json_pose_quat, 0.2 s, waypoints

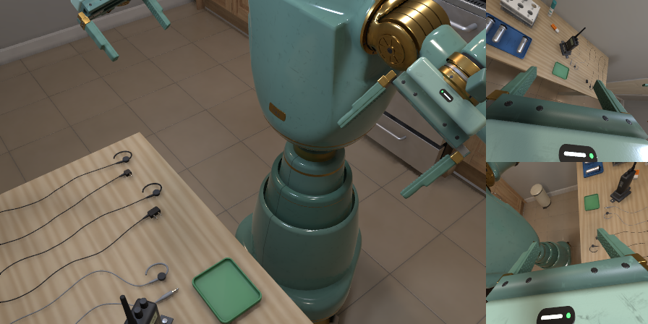R 435 -71 1199, -19 72 -66, 98 15 -12, 110. L 336 407 1209, 73 -21 -65, 9 -91 39, 110. Camera 736 652 1628, -42 -57 -70, -80 60 -1
{"right": {"position": [0.435, -0.071, 1.199], "rotation": [0.344, -0.611, -0.677, -0.222], "gripper": 0.110}, "left": {"position": [0.336, 0.407, 1.209], "rotation": [0.168, 0.901, 0.120, 0.382], "gripper": 0.110}}

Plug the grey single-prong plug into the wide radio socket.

{"left": {"gripper": 0.107}}
